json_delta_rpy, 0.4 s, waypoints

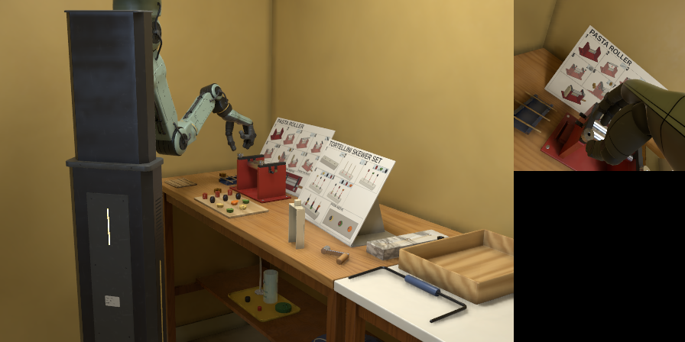R 681 -164 1034, 6 -5 -100, 70 -71 7, 38, tips 19 27 148, 31 85 150, 9 84 150, -13 49 80. Base. Camera -1761 -804 1523, 95 22 -23, 23 -97 1

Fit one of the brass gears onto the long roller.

{"arm": {"position": {"x": 0.4, "y": 0.1, "z": 9.3}, "rotation": {"roll": 0.0, "pitch": 0.1, "yaw": 0.0}, "thumb": {"thumb_x": -0.5, "thumb_y": -0.3, "thumb_z": -0.2}, "index": {"index_x": 0.1, "index_y": 0.3, "index_z": -0.1}, "middle": {"middle_x": 0.8, "middle_y": 0.3, "middle_z": 0.3}, "ring": {"ring_x": 0.0, "ring_y": 0.0, "ring_z": 0.1}}, "base": {"forward": 0.1, "left": 0.0, "turn_left": 0.0}}
